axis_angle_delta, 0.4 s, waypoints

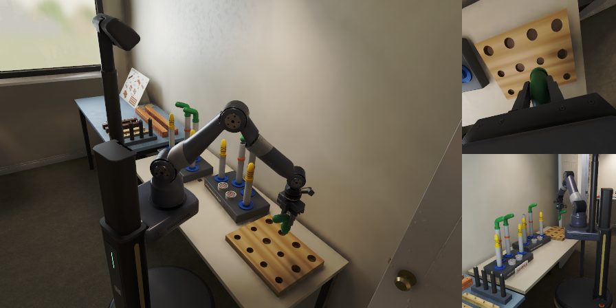R 324 -454 237, 2 0 -100, -27 -96 0, 33. Base. Camera -616 -822 1085, 70 52 -49, 63 -77 8

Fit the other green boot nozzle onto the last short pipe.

position: 11.2 6.6 8.1; rotation: 0.08 0.76 -0.65 1.6; gripper: 2.2
base: 0.0 0.0 0.0
